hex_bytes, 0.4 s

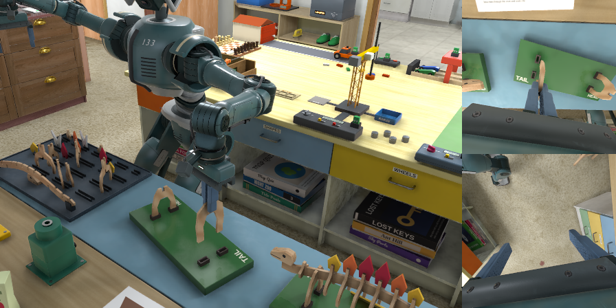R -802 465 1639, 1 100 1, -73 1 -68, 110. L -33 572 794, 0 100 0, -66 0 75, 5. Base. Camera 745, 1 49 87, 100 -3 0

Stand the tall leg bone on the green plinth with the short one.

8008008008008008000007E67829A080380B853FFF800800800
